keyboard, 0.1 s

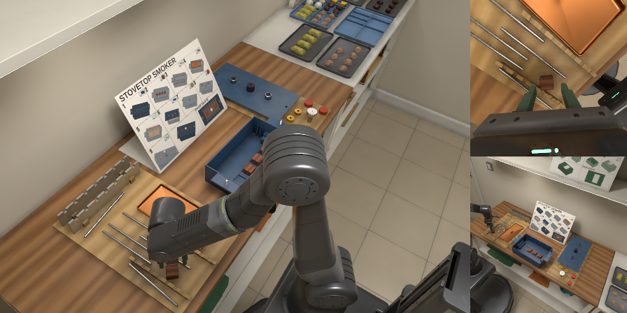R -101 963 460, 0 100 0, 98 0 18, 50. Base. Camera 1036, 5 75 66, 100 -7 0

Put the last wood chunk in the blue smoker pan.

> f4
